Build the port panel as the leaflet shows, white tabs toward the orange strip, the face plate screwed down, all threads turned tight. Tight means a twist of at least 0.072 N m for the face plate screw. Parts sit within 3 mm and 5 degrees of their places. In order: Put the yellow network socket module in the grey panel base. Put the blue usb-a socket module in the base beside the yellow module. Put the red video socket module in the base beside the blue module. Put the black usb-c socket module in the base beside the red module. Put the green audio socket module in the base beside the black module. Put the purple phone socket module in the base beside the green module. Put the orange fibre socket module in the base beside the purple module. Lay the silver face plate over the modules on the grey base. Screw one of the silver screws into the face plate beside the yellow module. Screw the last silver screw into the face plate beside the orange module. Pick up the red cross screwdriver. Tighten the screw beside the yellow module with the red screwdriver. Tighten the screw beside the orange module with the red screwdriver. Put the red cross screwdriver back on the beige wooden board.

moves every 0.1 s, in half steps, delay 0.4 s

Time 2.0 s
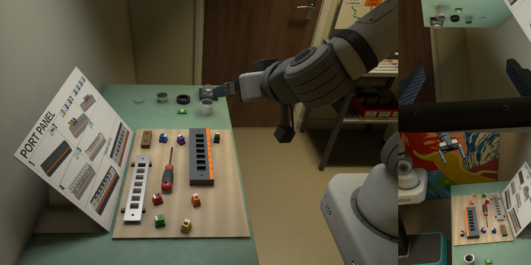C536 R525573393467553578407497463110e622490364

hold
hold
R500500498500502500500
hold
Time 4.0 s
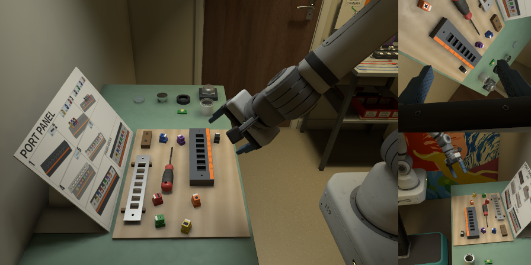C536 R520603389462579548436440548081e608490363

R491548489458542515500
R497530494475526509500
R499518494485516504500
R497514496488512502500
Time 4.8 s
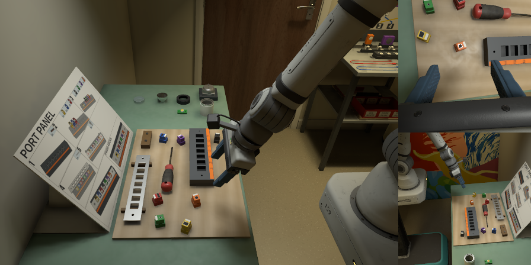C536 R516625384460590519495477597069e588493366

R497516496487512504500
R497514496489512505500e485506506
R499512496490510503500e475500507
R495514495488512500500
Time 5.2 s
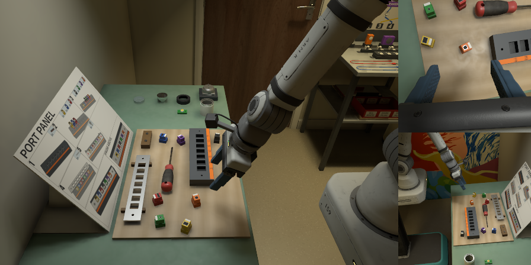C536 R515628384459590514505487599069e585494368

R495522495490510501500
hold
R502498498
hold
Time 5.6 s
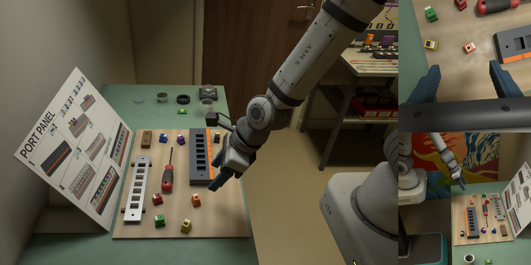C536 R515630383459590511512493599066e583495369

hold
hold
hold
hold
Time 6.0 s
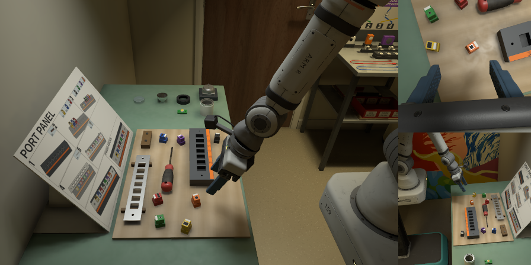C536 R514632383459591510516497599066e580496369

Re510504499
hold
Re512508498
R500500502
hold
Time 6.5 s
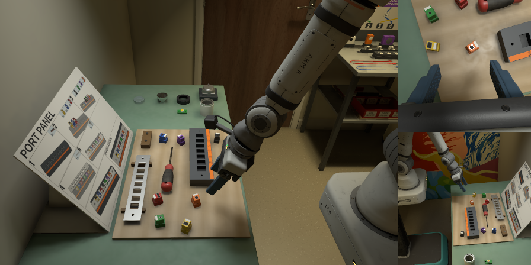C536 R514632383459591510516497599066e581496369

hold
hold
hold
R500498500
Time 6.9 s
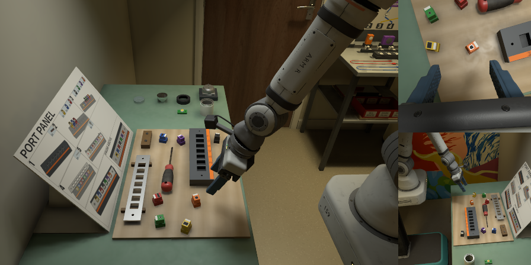C536 R514632383459591510516497599066e583497369

R498498500500502500500
R494496499500502502500
R492494501502502502500
R490492501502502502500
R490492501502504502500
R488492502501504504500
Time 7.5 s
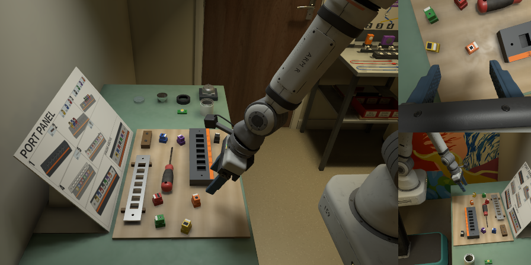C536 R514631383459591510516497599066e583497369

R486490502501506504500
R485488504501506504500
R486488502502506502500
R486486502502506502500
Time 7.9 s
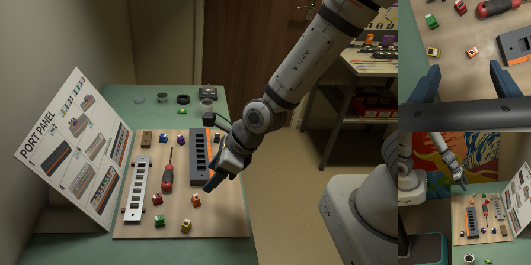C536 R512630383457589511518497598066e583497369

R488486502502506502500
R488486502502508500500
R490488501502508500500
R490490499500508498500
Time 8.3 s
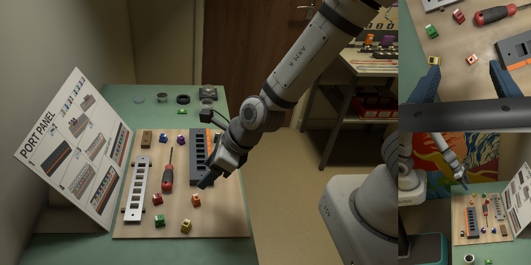C536 R509628384455588514522496597066e583497368

R492490497500508498500
R495490495498506498500
R497492492496506497500
R497492490496506497500
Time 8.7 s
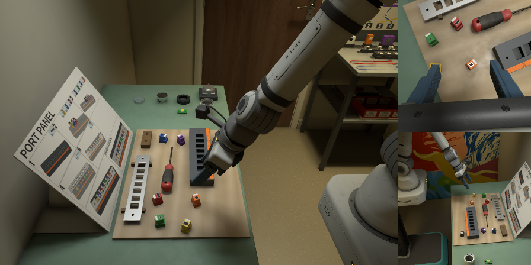C536 R506625384455587517527495596066e584497367

R498494486495506495500
R498494484493504495500
R499496480492504497500
R499496478492502497500
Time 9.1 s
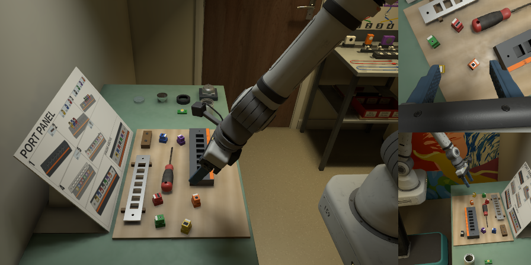C536 R505623383457588518532496595066e585496366

R497496475490502497500
R497494475490502497500
R497494475490500497500
R497494475490500499500
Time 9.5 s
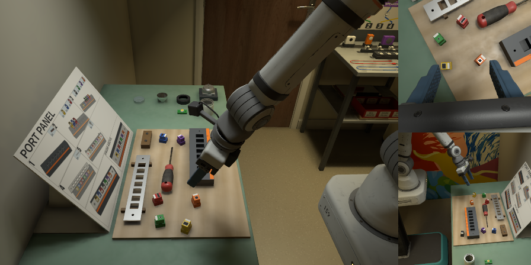C536 R504622379460590515535500594066e585496365

R495496477490500499500
R495496479492500499500
R496496481492498499500
R496494483494498501500
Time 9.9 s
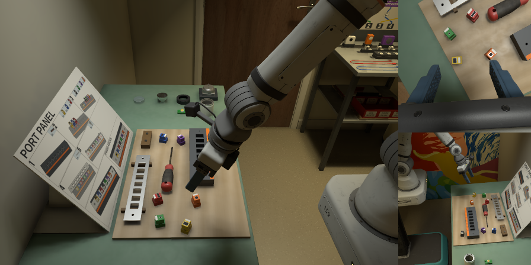C536 R504621374462592509536505593066e586496365

R497496490496500501500
R499498492
R499500496498500500500
hold
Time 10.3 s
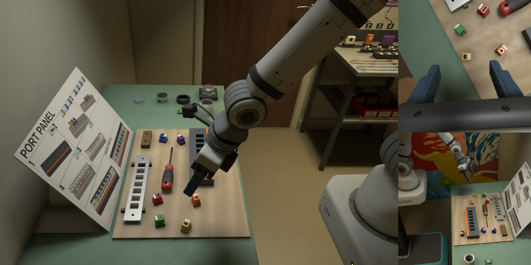C536 R503620370462593504535511593066e586496364

hold
hold
hold
R500510500e502512500
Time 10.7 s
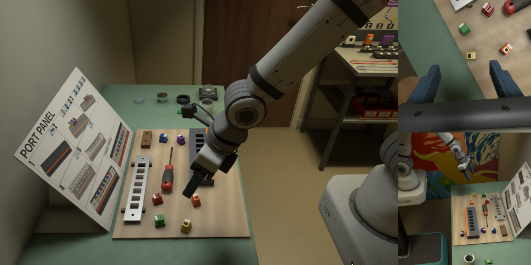C536 R502620368462592502535512593066e586496364

R500524500e502526500
R500540500e500538500
R500550500e494544501
R502554500e492546501
R500546500e496544499
